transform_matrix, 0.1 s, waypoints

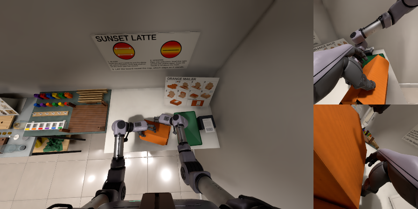R 412 -33 53, 10 26 -96, 32 91 27, 82, tips 15 -2 124, 25 95 125, 5 95 126, -11 40 66, -27 37 59. L 306 49 187, -28 -46 -84, -37 86 -35, 70, tips 15 -4 125, 24 -89 125, 5 -89 125, -11 -40 66, -27 -38 60. Base. Camera 216 -1 976, 36 -1 -93, -2 -100 0
right matrix: -0.941 0.325 0.097 0.412 0.339 0.906 0.255 -0.033 -0.005 0.273 -0.962 0.053; gripper: 0.082; thumb: 0.015 -0.002 0.124; index: 0.025 0.095 0.125; middle: 0.005 0.095 0.126; ring: -0.011 0.040 0.066; little: -0.027 0.037 0.059
left matrix: -0.886 -0.368 -0.282 0.306 -0.213 0.863 -0.459 0.049 0.412 -0.346 -0.843 0.187; gripper: 0.070; thumb: 0.015 -0.004 0.125; index: 0.024 -0.089 0.125; middle: 0.005 -0.089 0.125; ring: -0.011 -0.040 0.066; little: -0.027 -0.038 0.060
base: 0.000 0.000 0.000

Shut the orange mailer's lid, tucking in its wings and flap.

right matrix: -0.941 0.324 0.096 0.411 0.338 0.906 0.256 -0.033 -0.004 0.273 -0.962 0.053; gripper: 0.083; index: 0.024 0.095 0.125; ring: -0.012 0.040 0.066
left matrix: -0.872 -0.416 -0.257 0.314 -0.262 0.841 -0.473 0.048 0.413 -0.345 -0.843 0.142; middle: 0.005 -0.090 0.125; little: -0.027 -0.037 0.059
